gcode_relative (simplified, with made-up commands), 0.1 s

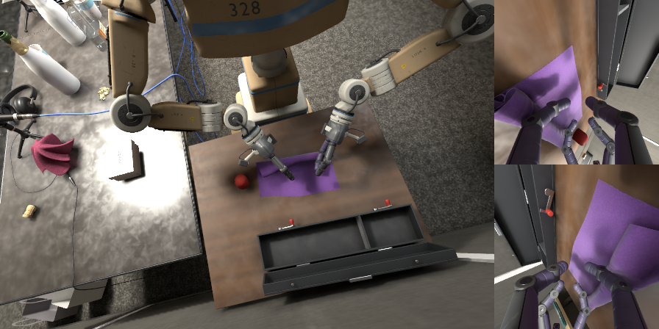R 422 -40 46, 67 47 -58, -60 -11 -79, 25, tips 0 -22 146, 0 20 147. L 428 53 46, 63 -52 -57, 59 -16 79, 22, tips 0 22 146, 0 -17 146. Base. Camera 629 -106 797, -33 -6 -94, 20 97 -14

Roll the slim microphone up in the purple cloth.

T1 G91 G1 X9.0 Y-0.7 Z-1.3 A0.1 B-0.4 C0.0 S31.3
T2 G91 G1 X9.5 Y-0.2 Z-1.6 A-0.2 B-0.5 C-0.1 S30.9
T2 M100 (index) 0.0 -1.6 0.8
